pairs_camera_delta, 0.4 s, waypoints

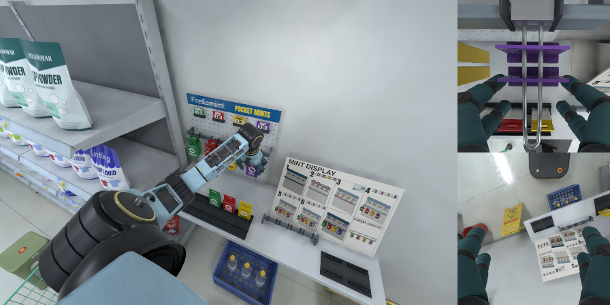R 348 116 125, 0 76 64, -70 -46 54, 112, tips 19 -66 131, 19 66 131, -19 66 131, -19 -66 131. L 102 64 754, 13 55 83, 91 27 -32, 63, tips 19 39 131, 19 -40 131, -19 -38 131, -19 38 131. Base. Head 45 40. Camera 762, 0 -77 -64

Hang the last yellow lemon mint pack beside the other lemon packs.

R: position x=+0 y=+0 z=+0 rotation rx=+0.1 ry=+0.0 rz=+0.0 index index_x=+0 index_y=+0 index_z=+0 middle middle_x=+0 middle_y=+0 middle_z=+0 ring ring_x=+0 ring_y=+0 ring_z=+0 | L: position x=-6 y=+6 z=-10 grip=-1 thumb thumb_x=+0 thumb_y=+0 thumb_z=+0 index index_x=+0 index_y=+1 index_z=+1 middle middle_x=+0 middle_y=-1 middle_z=+0 ring ring_x=+0 ring_y=+1 ring_z=+0 | base forward=+0 left=-1 turn_left=+0.0 | head pan=-0.1 tilt=+0.0
